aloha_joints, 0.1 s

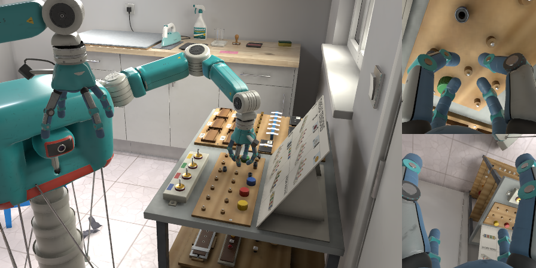R joints 142 42 -101 71 139 -99 -35, 438 -88 1157, 0 0 -100, 0 100 0, 126, tips 0 -73 123, 72 0 123, 0 72 123, -72 0 123. L joints 96 90 -102 95 -74 73 -57, 456 485 844, -1 -1 -100, 25 -97 0, 35, tips 0 24 123, 24 0 123, 0 -24 123, -24 0 123. Torso joints 320. Base. Camera 1072 -431 1450, -60 68 -42, 75 67 2
[1.669, 1.569, -1.781, 1.650, -1.284, 1.277, -0.991, 0.28, 0.000, 0.024, 0.123, 0.024, 0.000, 0.123, 0.000, -0.024, 0.123, -0.024, 0.000, 0.123, 2.481, 0.737, -1.757, 1.246, 2.431, -1.727, -0.619, 1.00, 0.000, -0.073, 0.123, 0.072, 0.000, 0.123, 0.000, 0.072, 0.123, -0.072, 0.000, 0.123, 0.320, 0.000, 0.000, 0.000]

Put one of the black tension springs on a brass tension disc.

[1.676, 1.582, -1.776, 1.709, -1.298, 1.276, -0.963, 0.22, 0.000, 0.020, 0.123, 0.019, 0.000, 0.123, 0.000, -0.020, 0.123, -0.020, 0.000, 0.123, 2.481, 0.738, -1.757, 1.247, 2.431, -1.727, -0.619, 1.00, 0.000, -0.073, 0.123, 0.072, 0.000, 0.123, 0.000, 0.072, 0.123, -0.072, 0.000, 0.123, 0.320, 0.000, 0.000, 0.000]
